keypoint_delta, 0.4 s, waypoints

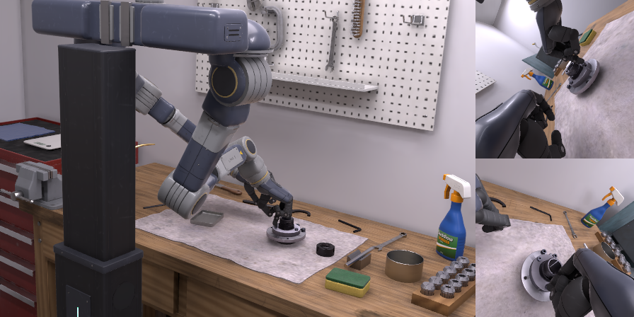R 135 613 1625, -1 100 1, 99 1 14, 0, tips 21 44 80, 18 45 124, 6 43 74, -10 40 66, -22 39 60. L 124 620 1788, 51 86 -1, -67 41 62, 8, tips 17 -31 106, 18 -64 107, 7 -44 74, -10 -40 66, -21 -39 59. Base. Camera 677, 1 26 97, 100 -4 0

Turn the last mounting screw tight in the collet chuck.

R498492503501501503501501492t500501500i498510503m500500500r500500500l500500500 L501502502497501502503497497t500500500i500500500m500500500r500500500l500500500 B500500500
